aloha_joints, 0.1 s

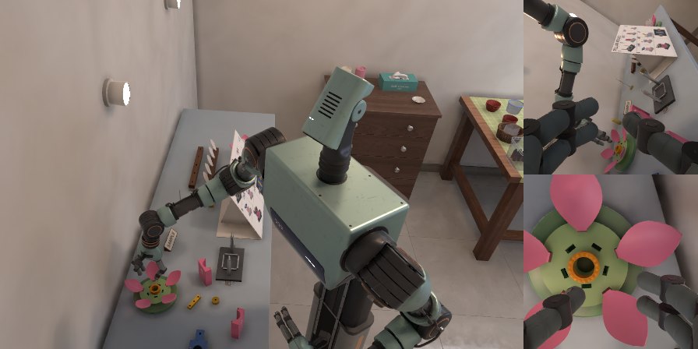R joints -11 37 85 39 -66 47, 385 -468 902, 15 1 -99, 63 -77 9, 43, tips 0 -31 146, 12 30 147, -12 30 147. L joints -42 2 115 85 -96 -79, 139 13 1097, -15 -99 -8, -46 14 -88, 20, tips 0 19 145, 12 -18 147, -12 -18 146. Torso joints 945. Base. Camera 600 551 2192, -42 -64 -64, -86 51 5
[-0.726, 0.033, 2.007, 1.482, -1.677, -1.383, 0.16, 0.000, 0.019, 0.145, 0.012, -0.018, 0.147, -0.012, -0.018, 0.146, -0.189, 0.654, 1.478, 0.683, -1.155, 0.819, 0.34, 0.000, -0.031, 0.146, 0.012, 0.030, 0.147, -0.012, 0.030, 0.147, 0.945, 0.000, 0.000, 0.000]

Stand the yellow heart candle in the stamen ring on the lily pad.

[-0.726, 0.034, 2.007, 1.483, -1.676, -1.382, 0.16, 0.000, 0.018, 0.145, 0.012, -0.018, 0.147, -0.012, -0.018, 0.146, -0.281, 0.748, 1.515, 0.713, -0.985, 1.107, 0.34, 0.000, -0.030, 0.145, 0.012, 0.030, 0.147, -0.012, 0.029, 0.146, 0.945, 0.000, 0.000, 0.000]
